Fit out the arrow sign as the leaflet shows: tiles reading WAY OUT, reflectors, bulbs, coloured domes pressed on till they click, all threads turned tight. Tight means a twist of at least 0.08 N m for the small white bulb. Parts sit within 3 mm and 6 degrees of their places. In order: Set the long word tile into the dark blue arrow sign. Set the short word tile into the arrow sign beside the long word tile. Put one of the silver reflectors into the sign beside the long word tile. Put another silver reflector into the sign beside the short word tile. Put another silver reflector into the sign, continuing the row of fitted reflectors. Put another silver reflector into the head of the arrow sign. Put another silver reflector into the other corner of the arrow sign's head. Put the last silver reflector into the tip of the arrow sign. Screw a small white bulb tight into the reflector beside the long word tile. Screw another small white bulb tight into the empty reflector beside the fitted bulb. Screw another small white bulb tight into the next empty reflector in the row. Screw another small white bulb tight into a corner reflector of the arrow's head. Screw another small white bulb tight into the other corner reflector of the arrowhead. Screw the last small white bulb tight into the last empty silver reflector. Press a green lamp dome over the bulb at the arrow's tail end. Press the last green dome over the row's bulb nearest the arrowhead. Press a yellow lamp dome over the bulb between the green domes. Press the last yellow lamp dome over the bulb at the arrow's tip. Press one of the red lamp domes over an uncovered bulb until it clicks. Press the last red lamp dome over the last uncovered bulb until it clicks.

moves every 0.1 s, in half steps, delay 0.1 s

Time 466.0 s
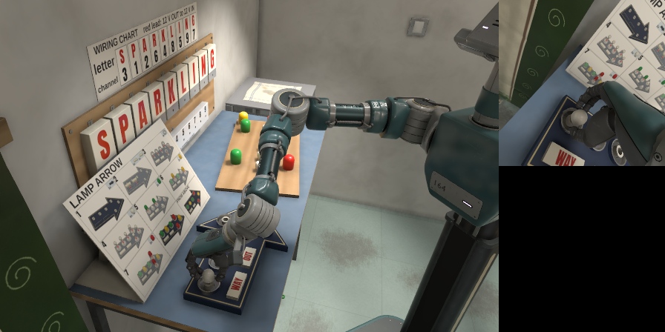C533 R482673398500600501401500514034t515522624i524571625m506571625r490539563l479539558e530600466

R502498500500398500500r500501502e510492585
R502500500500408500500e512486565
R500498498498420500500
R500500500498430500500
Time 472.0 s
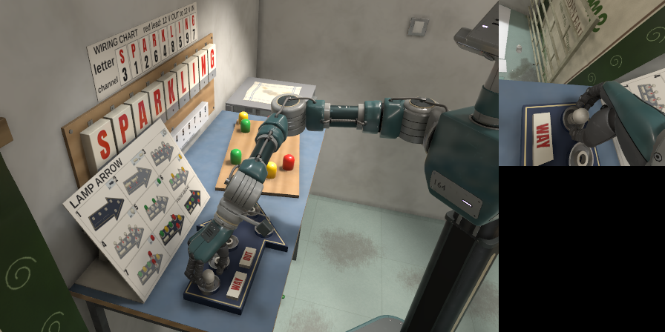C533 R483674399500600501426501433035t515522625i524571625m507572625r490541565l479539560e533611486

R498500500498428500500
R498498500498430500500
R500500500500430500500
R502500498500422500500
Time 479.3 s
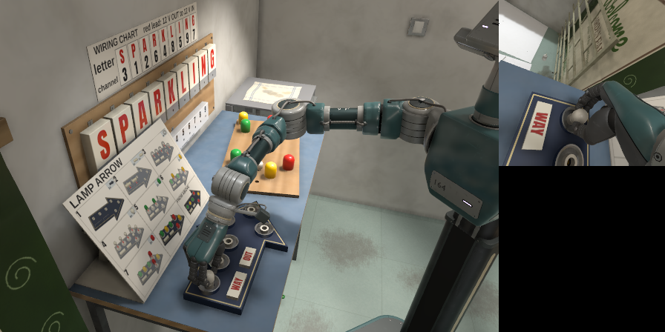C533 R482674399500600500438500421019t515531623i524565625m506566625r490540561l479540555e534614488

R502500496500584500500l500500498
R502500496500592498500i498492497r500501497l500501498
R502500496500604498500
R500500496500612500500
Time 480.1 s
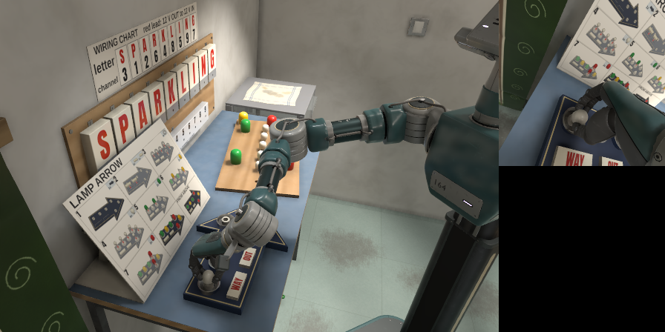C533 R482674398500600499415500553019t515530624i523564625m506565625r490542557l478541551e531618464

R502500498502612498500e519504391
R504500500502582498500t501509498i500497500m500496499
R504500500t500499500i499500500m500499500r501499500
R504500500500504500500i500501500m500501500
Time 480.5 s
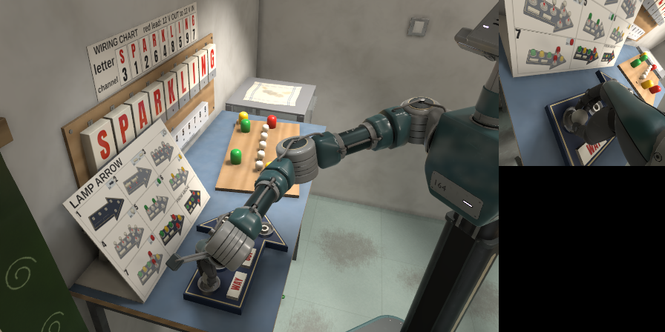C533 R482674398500600500465500594020t514530624i524565625m506566625r490542556l478542551e535620442

Rt500498500i500502500m500501500
R502502498500470500500t500498500i500502500m500502500
R502502498500428500500t500497500i500503500m500503500
R504502500500398500500t500495500i500504500m500505500r499500503l500500502e476492615
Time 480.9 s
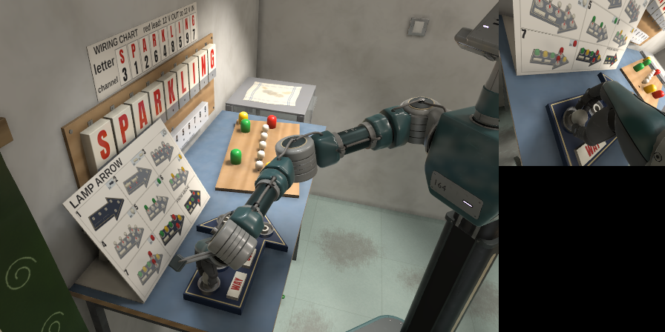C533 R481674398500600500451500587026t514527624i523567625m506568625r491541556l478542551e535620444

R504500500502390500500r500499503l500499503
R504500498502388500500m500502500r500499507l501497504
R504500498500388500500t501498500i500501500l501498505e500488620
R504500500498388500500l500500503
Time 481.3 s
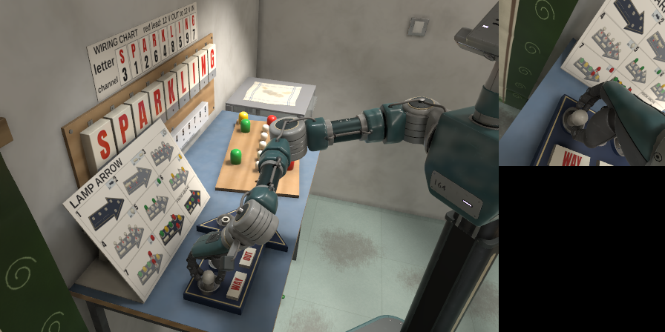C533 R482674398500600501403500526034t514523624i523571625m507572625r491540562l479539555e531618465

R504498500498388500500r500500502l500500503
R502498500498394502500r500500502e514488587
R500498500498406502500e510474563
R500498500498414500500
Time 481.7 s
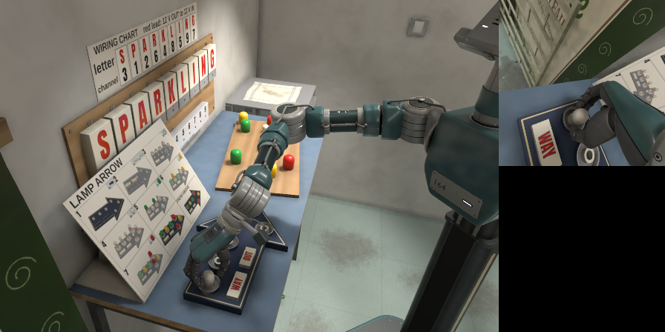C533 R483674399500600501413501450035t515522624i523571625m507572625r491540565l479539559e533616484

R498498498498420500500
R498498500498424502500
R498500500500426500500
R498500500500424500500
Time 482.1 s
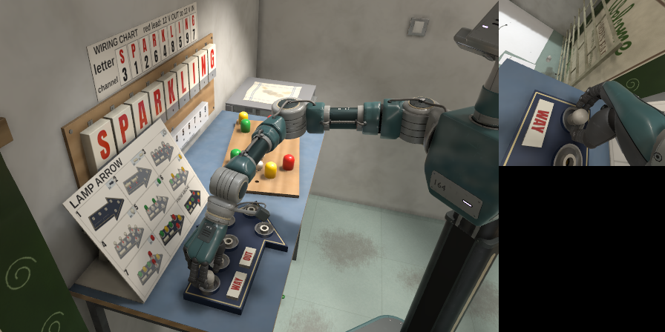C533 R483674399500600501455501411035t515522624i523571625m507572625r490540566l479539559e533614488

R500500496498422500500
R502500498498418500500e497538450
R504502498500410500500
R502502500502406502500t500501500i500499500m500497500
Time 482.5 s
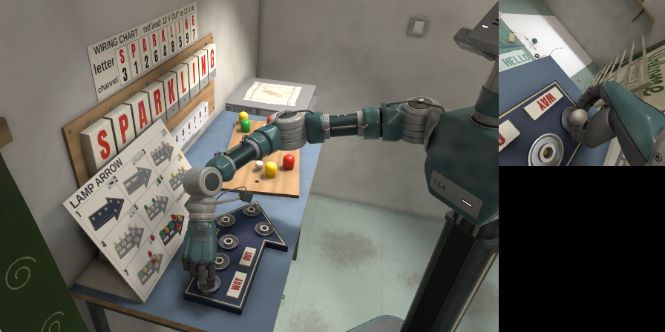C533 R482674399500600500511500401035t515522624i523571625m507572625r490540566l479539559e533619480

R502498498500438502500t500507500i500493500m500492500
R504498498500484500500t500511500i500489500m500488500
R502502502502540500500t500510500i500489500m500495500
R502502502502582500500t500497500i500495500
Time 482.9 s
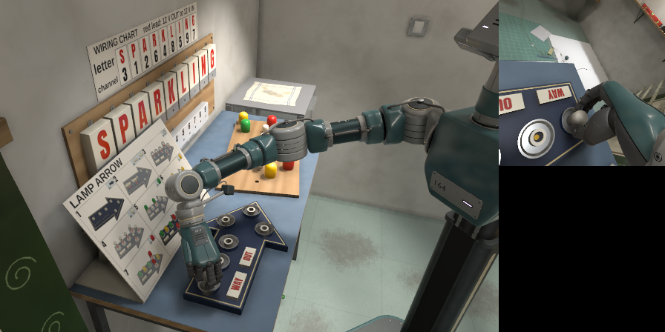C533 R482674398500600500541500409022t515528624i524564626m507565626r490540566l479539559e532620466

R502502502500594500500t501505499i499498499m499495498
R502502500500588500500t502513496i498494497m499490496r500500498l500501498e513488581
R502502500500584500500t502521493i498490496m499486494r500500497l501500497
R502502500500580500500t501519494l501501497
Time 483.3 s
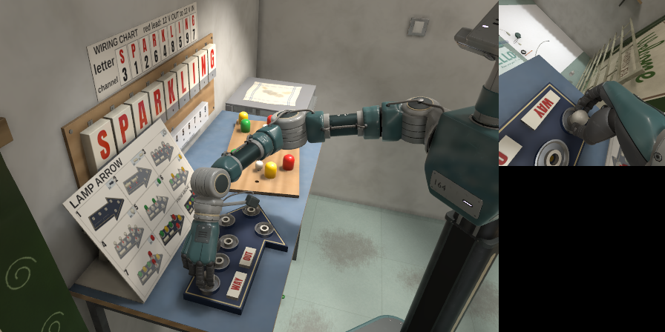C533 R482674398501600501479501402020t516530624i523563625m506565626r491540565l479539558e533620483

R502500500498578502500r500500497l501501498e506494530
R502502500500580500500r500500497l500500498
R502502498500584500500l500500498
R502502498502588500500r500500497l500500498
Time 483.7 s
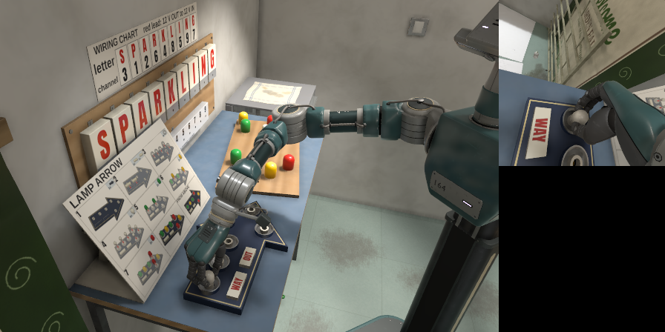C533 R482674398501600500429501430019t516530624i524563625m506565626r491540561l479540555e534618488

R502502498502596500500
R502502498500606500500t500518494r499501497l500501498
R502502498500612500500e493512427
R502502498502612500500
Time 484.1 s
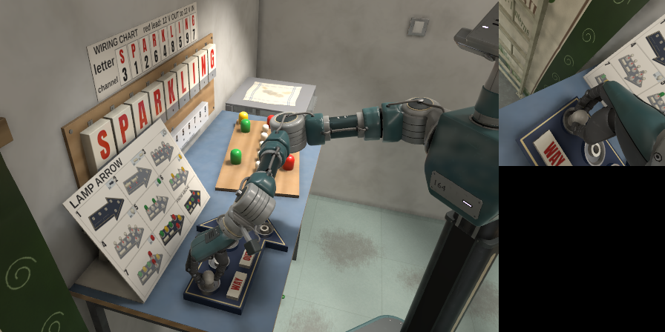C533 R482674398500600499400500494019t516530624i524563625m506565626r490540558l479541552e533621479

R502500498502612500500r500501499l500501499
R502500500502612498500e505508398
R502500500502612498500
R502500500502612500500t499517494m500489496r500501499
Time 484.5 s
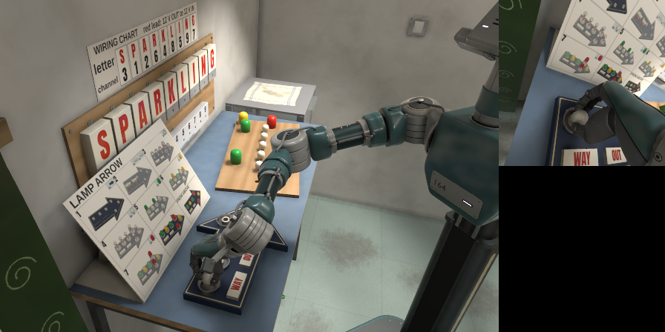C533 R481674398500600499428501569019t516530624i524563625m506564626r490541557l478542551e533623458

R506500498502582500500t499509498i499496499m500495498r500501500
R506500498500534500500t500501500i500501500m500501500r500499500
R506500498500502500500t500499500i500501500r500499500
Rt500499500i500501500m500501500
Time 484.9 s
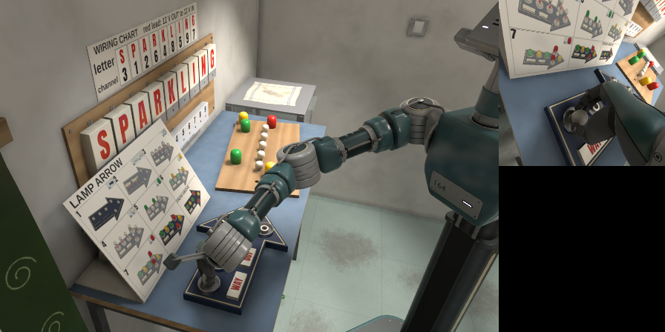C533 R481674398500600500466500594022t516528624i524564625m506565626r490541556l478542551e536623441

R502502498500470500500t499498500i500502500m500502500
R500502496500430500500t499497500i500503500m500504500e480498585
R502500498500404502500t499495500i500506500m500506500r500500503l500499501
R504498498500396500500r500499503l501498505
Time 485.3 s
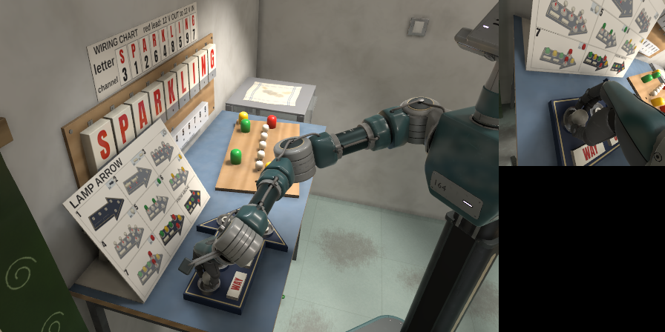C533 R482675398500600500437500578028t516526624i524567625m506569626r490541556l478542551e534623448

R504500498500394500500r500499507l500499504
R502500500500394500500l501498504e496488616
R504500500500394502500l501498503
R504500500498394500500t500499500r500500502l501499503
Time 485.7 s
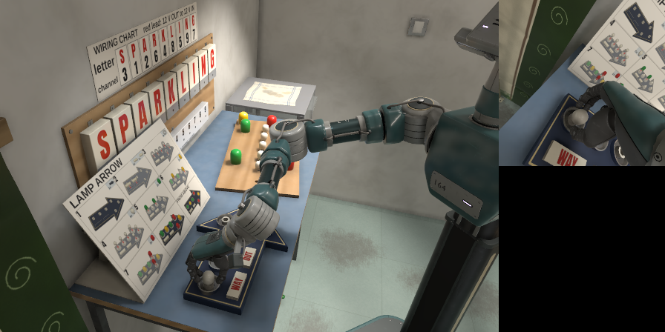C533 R482675398500600501401500513035t515523624i524572626m506572626r490540563l479539556e532622469

R502500500498396500500r500500502l500500502e512486589
R500498500498398502500
R500498500498404502500l500500501e509478553
R498500500498416500500
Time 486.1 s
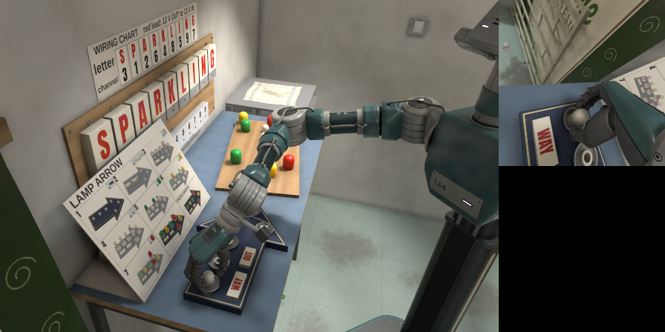C533 R483675398500600501419501441036t515522624i524572626m506572626r490540566l479539559e534619485

R496496500498424500500
R498498498498424500500
R500500500498424502500
R502500500498422502500
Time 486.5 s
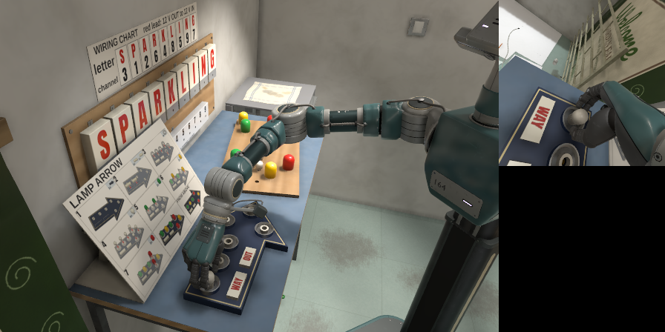C533 R482675399500600501464501407036t515522624i524572626m506572626r490540566l479539559e534618487

R502500500500414500500
R502500498502408500500
R502500496500410500500
R502500498500416502500
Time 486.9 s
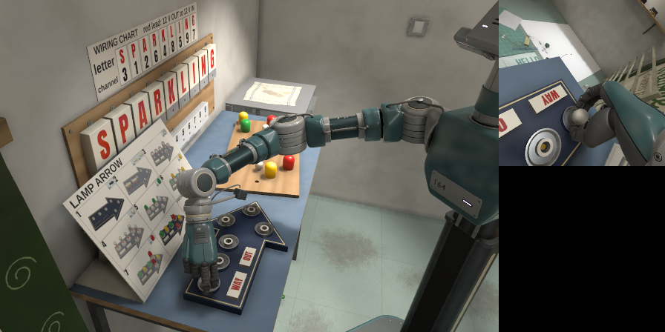C533 R482675399500600500525500403036t515522624i524572626m506572626r490540566l479539559e532621476

R502500500502426502500
R504500500502456500500
R504500498502484500500
R502500502
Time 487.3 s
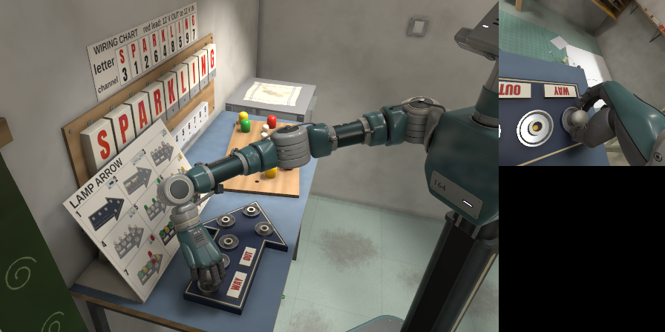C533 R482675398501600499562499422036t515522624i524572626m506572626r490540566l479539559e532619456

hold
hold
Ri500499500m500498499
R504500500500504500500t500506500i500493500m500493499
R504500500500512500500t500511500i500488500m500488500e496500532
